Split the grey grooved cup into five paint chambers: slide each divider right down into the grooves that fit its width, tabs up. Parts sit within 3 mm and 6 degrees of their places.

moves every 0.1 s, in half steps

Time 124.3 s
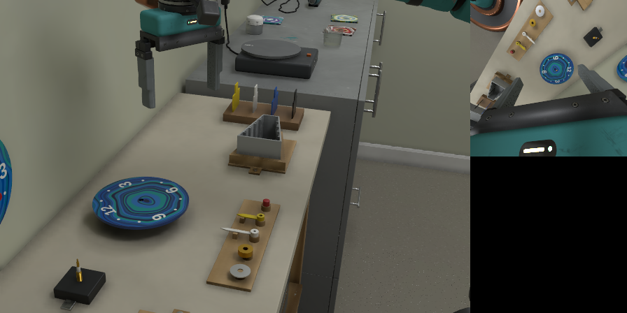C527 R485577451500600500425500433110

R503498500500500500460
R506498508500502500460
R512500523500506500460
R523504550500512500460
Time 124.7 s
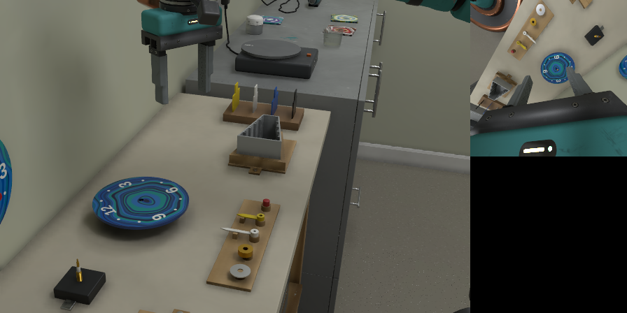C527 R486577453500600500424500435058

R533508580500520500460
R541512604500524500470
R546514618500526500500
R549516626501526502500
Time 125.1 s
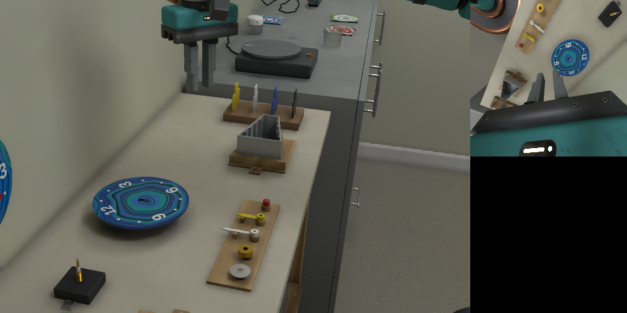C527 R492580470500600499416500445018

R551516627501528502500
R552518629503528500500
R552518629502528499500
R550520630502528499500
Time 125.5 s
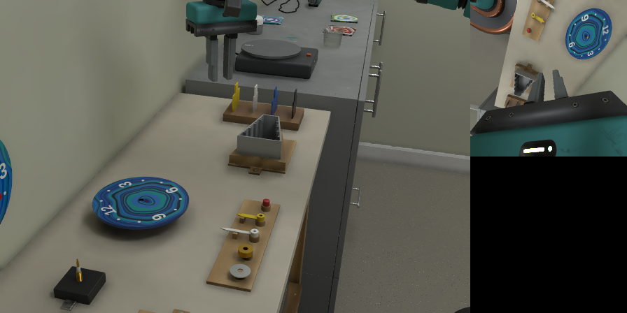C527 R500583491500600499409500459018

R550520630502528499500
R550520630502528499500
R550522630503528500500
R549522628503528500500
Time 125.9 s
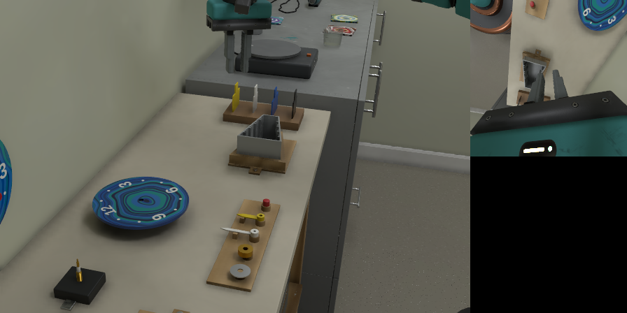C527 R507587512500600499403500475018

R549524628502528499500
R549526628502526499500
R549528628502526499500
R551530627502528499500
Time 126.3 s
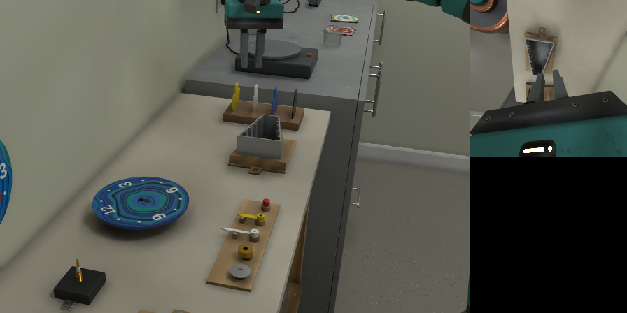C527 R515591534500600499401500490018

R549530626502528499500
R548534627502528499500
R548536627503528500500
R547540625502528499500
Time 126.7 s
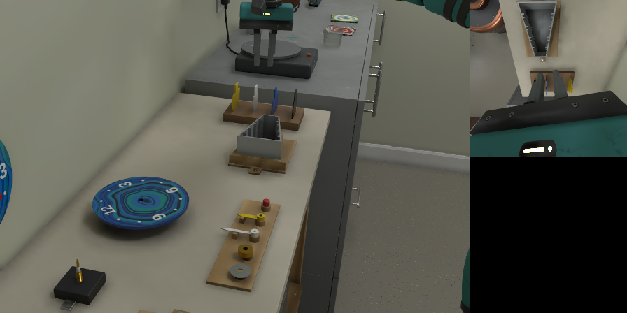C527 R523597554500600499400500506018

R547544622502528499500
R544548615502526499500
R541552604502524499500
R533554588503518500500
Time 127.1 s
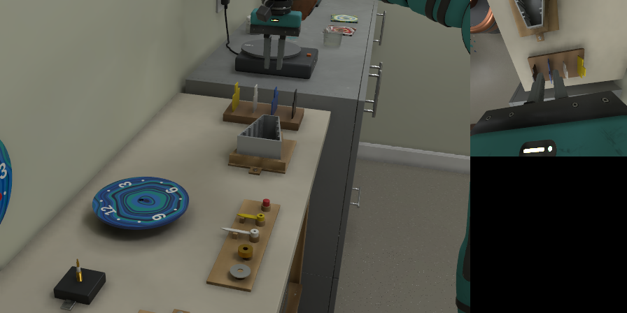C527 R530605573500600499402500521018

R527558570502514499500
R518552547
R510546527
R506534511
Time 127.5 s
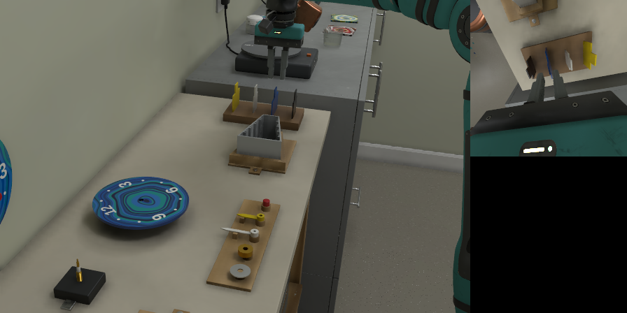C527 R532614581500600500403501525018

R502522503501500502500
hold
R502504499
hold
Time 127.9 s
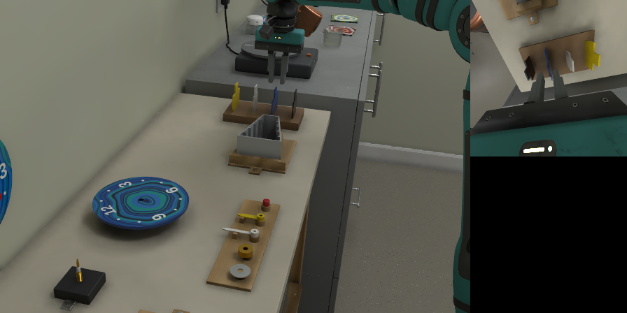C527 R533617582500600500403500525018

hold
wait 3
R500494497
hold
hold
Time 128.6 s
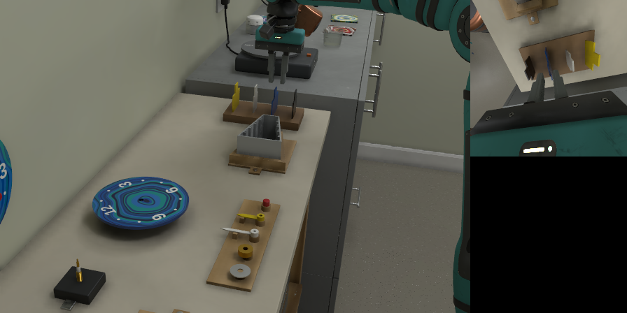C527 R533617582500600500403500525018

R500496497
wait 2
R500502497
R499508498
R499520498
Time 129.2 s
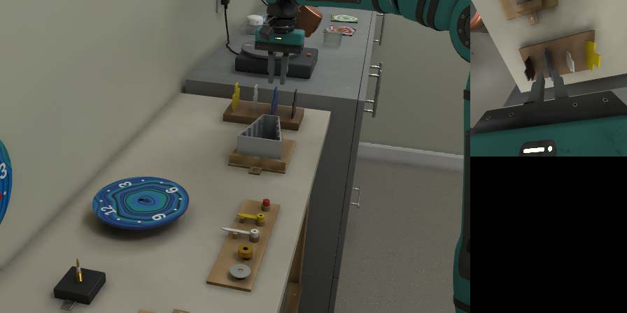C527 R533617582500600500403500525018

R499532498
R500536497
R502534499
R502522499
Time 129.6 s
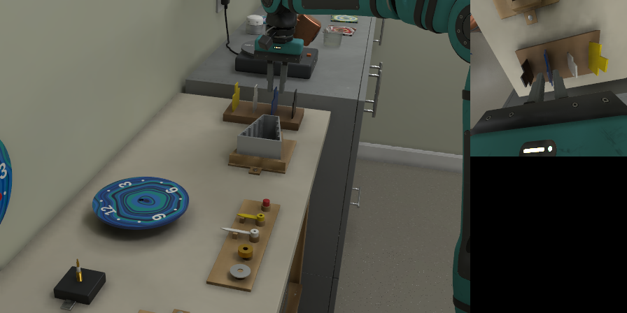C527 R533623582500600500403500525018

R502512499
hold
R500502497
hold
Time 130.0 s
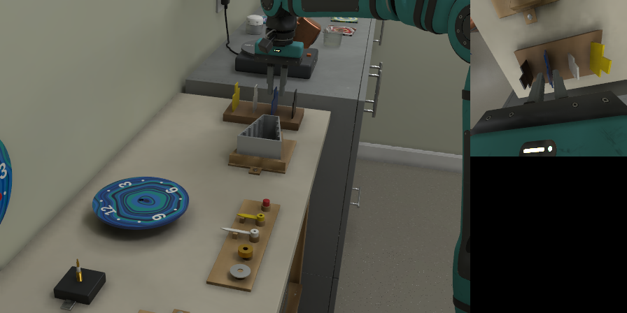C527 R533625582500600500403500525018

hold
hold
R500496497500500500482
hold
hold
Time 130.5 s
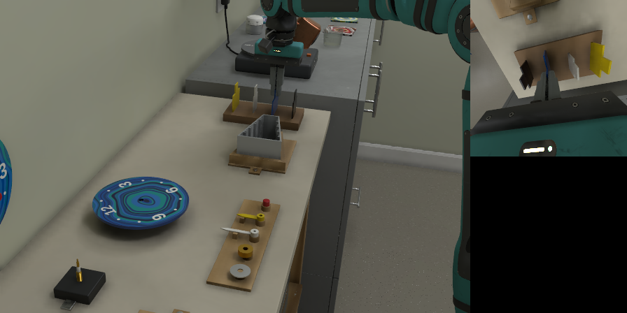C527 R533625582500600500403500525002

R502498499
R502496499
R502482499
R500464497
R500434490500494500500
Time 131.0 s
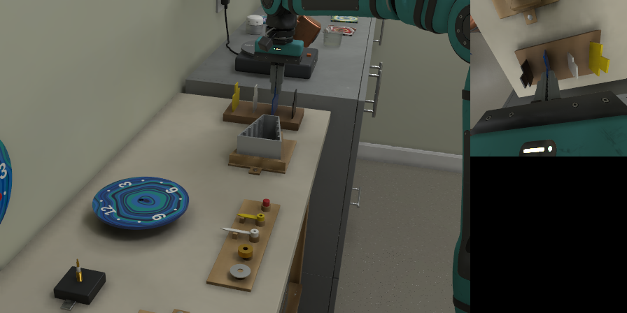C527 R533623582500600500403500525002

R497410480500484500500
R491400454500462500500
R486406428500440500500
R481424402500422500500
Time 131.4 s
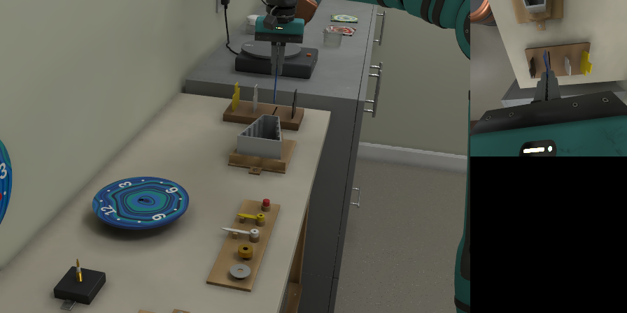C527 R531608576500600500400500508002

R477442387500414500500
R476460378500410500500
R475474374500410500500
R477484372498408501500
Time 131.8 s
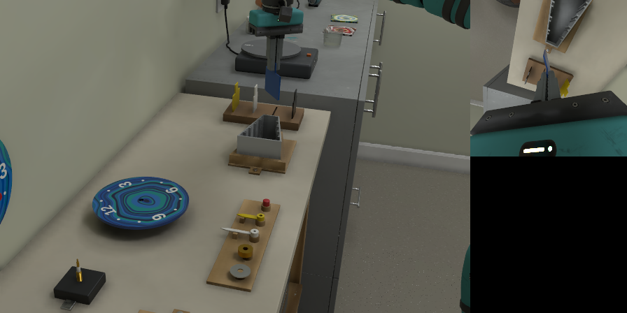C527 R527601557501600500409501458002

R477490372498408501500
R477496377498408501500
R478502384498412501500
R481508399498420501500
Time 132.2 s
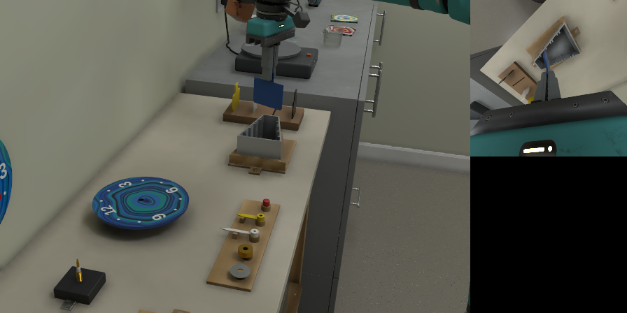C527 R524600537501600500442501418002

R485514416498432501500
R490522440498450501500
R493524460498468501500
R497520480
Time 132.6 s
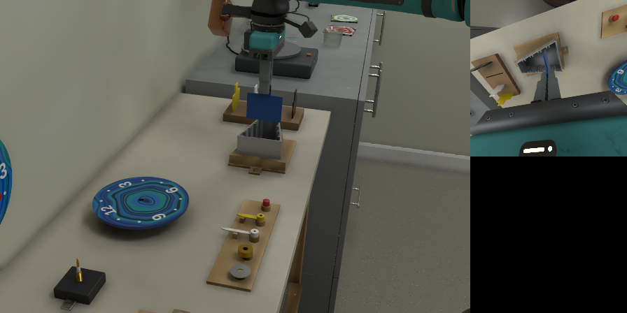C527 R521603525500600500472500404002

R498512491500494500500
R500506497
hold
hold
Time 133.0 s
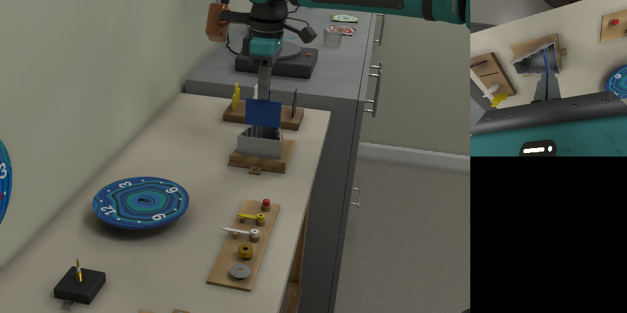C527 R521605524500600500475500403002

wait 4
R503498500
hold
hold
hold
R503504498
R503510498
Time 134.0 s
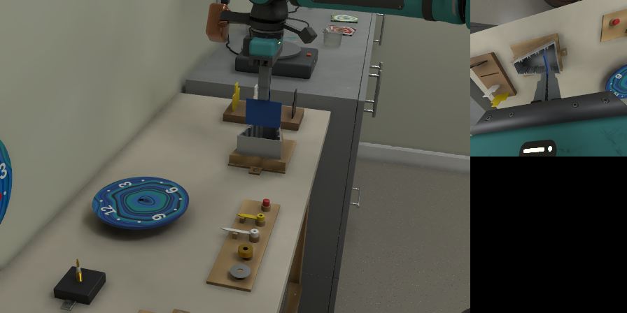C527 R521605524500600500475500403002

R503516498
R502518499
R502518499
R502520499
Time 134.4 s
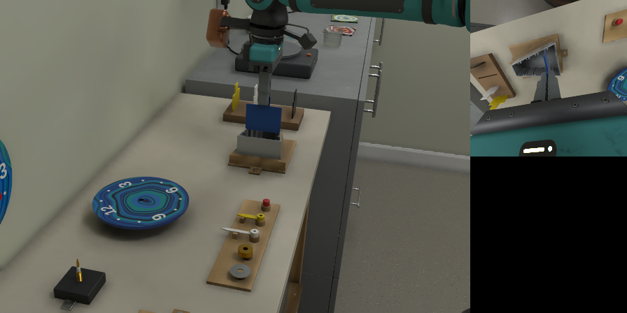C527 R521608524500600500475500403002

R502524499
R502530499
R502538499
R502544499
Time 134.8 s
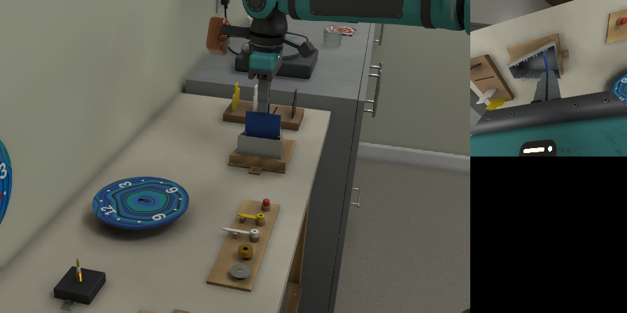C527 R521613524500600500475500403002

R502550499
R502550499
R502546499
R502538499
